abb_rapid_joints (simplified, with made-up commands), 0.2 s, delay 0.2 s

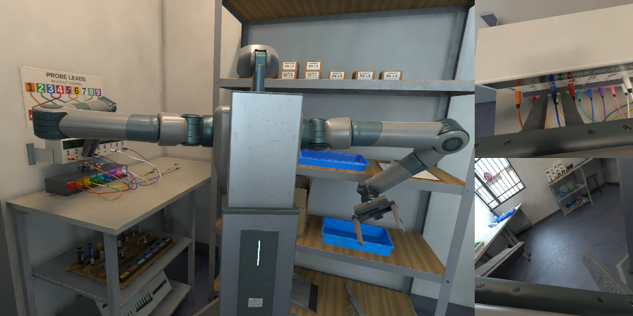R joints 69 110 -134 136 -84 93 -101, -118 -427 820, -89 31 -33, 45 66 -60, 128. L joints 83 111 -74 119 -112 89 -106, 333 752 982, 20 46 -87, 92 -40 0, 27. Torso joints 623. Base. Camera -889 128 1235, 98 -7 -20, -6 -100 4
T_ROB_R: MoveAbsJ [69.0,110.4,-134.2,136.2,-83.6,93.0,-101.2], v10, fine, tool0;
T_ROB_R: g_MoveTo 128.0;
T_ROB_L: MoveAbsJ [83.5,111.1,-74.3,118.9,-112.0,88.8,-106.4], v10, fine, tool0;
T_ROB_L: g_MoveTo 27.3;
Set_torso [622.6];
Set_base [0.0,0.0,0.0];

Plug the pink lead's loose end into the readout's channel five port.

T_ROB_R: MoveAbsJ [69.0,110.5,-134.2,136.2,-83.6,93.0,-101.2], v10, fine, tool0;
T_ROB_L: MoveAbsJ [84.8,111.1,-73.0,119.7,-111.2,91.3,-106.7], v40, fine, tool0;
Set_base [-0.1,-0.2,0.0];
